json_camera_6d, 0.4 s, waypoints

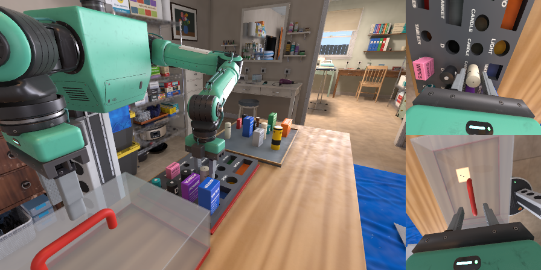R -200 98 286, 2 92 39, -85 -20 50, 46. L 7 120 604, 2 92 39, 84 20 -50, 38. Camera 608, -1 -92 -39
{"right": {"position": [-0.200, 0.098, 0.286], "rotation": [-0.533, 0.341, -0.774, -0.846, -0.198, 0.495], "gripper": 0.046}, "left": {"position": [0.007, 0.120, 0.604], "rotation": [0.543, -0.337, 0.769, 0.840, 0.200, -0.505], "gripper": 0.038}}

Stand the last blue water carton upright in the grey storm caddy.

{"right": {"position": [-0.200, 0.098, 0.286], "rotation": [-0.533, 0.340, -0.775, -0.846, -0.198, 0.496], "gripper": 0.046}, "left": {"position": [0.010, 0.103, 0.603], "rotation": [0.542, -0.337, 0.770, 0.840, 0.199, -0.505], "gripper": 0.038}}
